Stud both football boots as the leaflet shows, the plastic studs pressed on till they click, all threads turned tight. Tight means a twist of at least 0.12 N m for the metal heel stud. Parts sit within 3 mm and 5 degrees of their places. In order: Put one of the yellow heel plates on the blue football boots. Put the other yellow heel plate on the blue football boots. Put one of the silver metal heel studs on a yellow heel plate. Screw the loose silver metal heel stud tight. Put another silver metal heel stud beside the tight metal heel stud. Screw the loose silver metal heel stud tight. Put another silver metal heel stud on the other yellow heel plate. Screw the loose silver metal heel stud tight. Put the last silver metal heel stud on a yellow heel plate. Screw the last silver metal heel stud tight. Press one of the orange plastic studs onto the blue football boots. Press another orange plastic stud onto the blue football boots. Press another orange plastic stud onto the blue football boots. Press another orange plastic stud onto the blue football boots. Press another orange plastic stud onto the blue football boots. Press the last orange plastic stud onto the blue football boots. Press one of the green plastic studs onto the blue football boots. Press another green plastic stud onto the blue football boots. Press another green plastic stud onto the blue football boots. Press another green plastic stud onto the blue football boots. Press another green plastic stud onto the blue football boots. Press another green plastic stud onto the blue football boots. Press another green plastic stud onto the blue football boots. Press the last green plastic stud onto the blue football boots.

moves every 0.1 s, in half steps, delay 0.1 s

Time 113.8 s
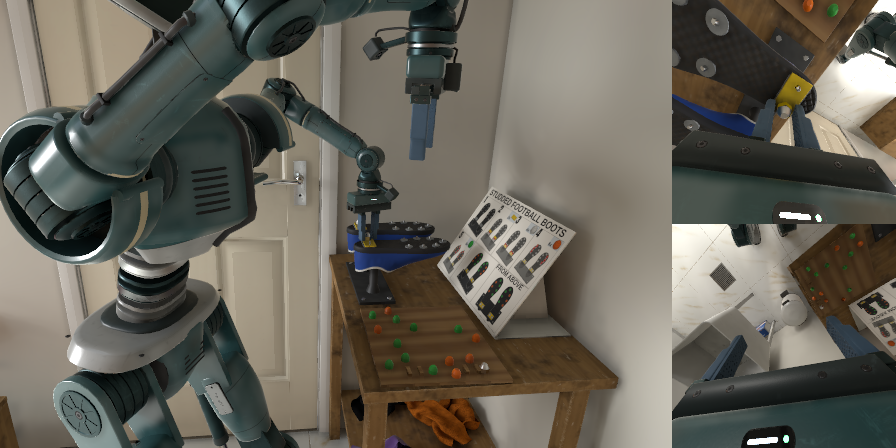C519 R533526415500600500526500596110e486484357 L523607536500600500410500457025e460515557

hold
hold
L500500500500508500500
L500500500500544500500e498506501
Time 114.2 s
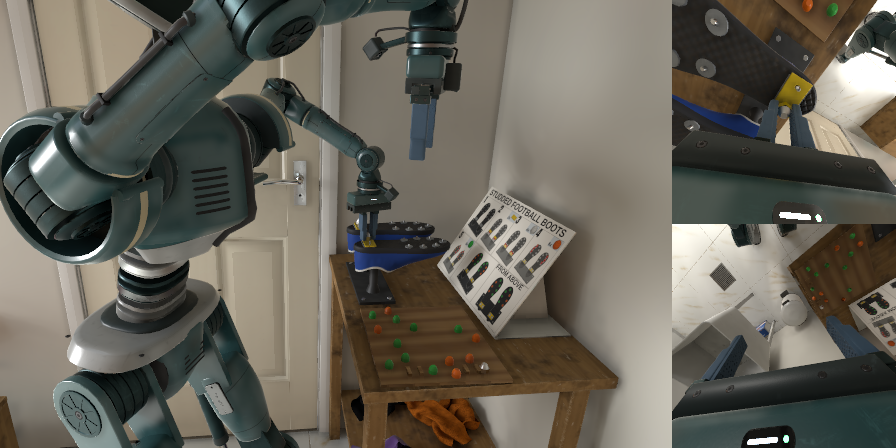C519 R533526415500600500526500596110e486484357 L523607536500600500409500458017e460515557

L500500500500584500500
L500500500500602500500
L500500500501606498500
L500500500501606498500
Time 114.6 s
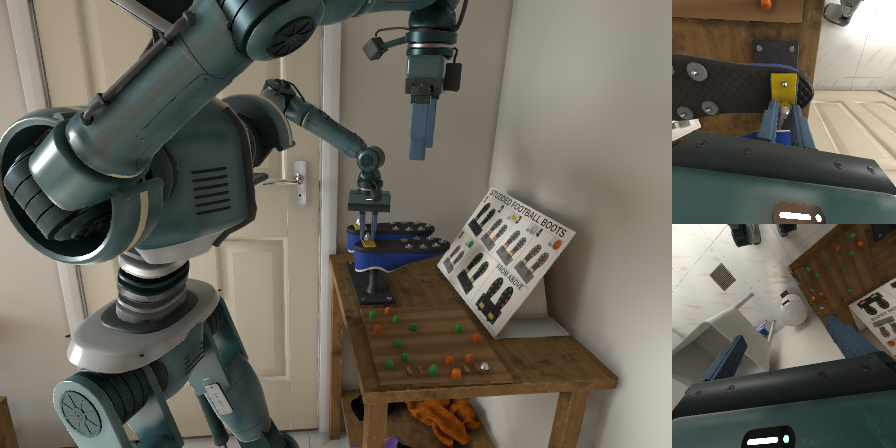C519 R533526415500600500526500596110e486484357 L523607536500600500402500519017e459516557

L500500500501606498500
L500500500501606498500e498506501
L500500500501606498500
L500500500501606498500
